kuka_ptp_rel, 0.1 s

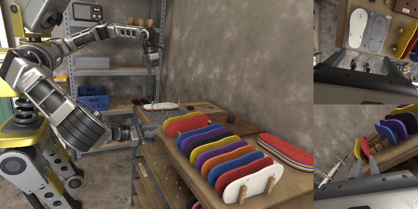R joints 62 53 -113 116 -46 -74 -38, 490 -194 60, 100 9 -5, 6 -92 -38, 20. L joints 116 15 -109 72 -72 81 -123, 550 69 241, 21 1 -98, 7 -100 0, 110. Torso joints 429. Base. Camera 249 -863 439, 31 88 -35, 95 -31 7

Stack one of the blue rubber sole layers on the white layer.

R: PTP_REL {A1 1.88, A2 2.19, A3 -2.33, A4 -1.05, A5 -1.63, A6 1.52, A7 -0.82}
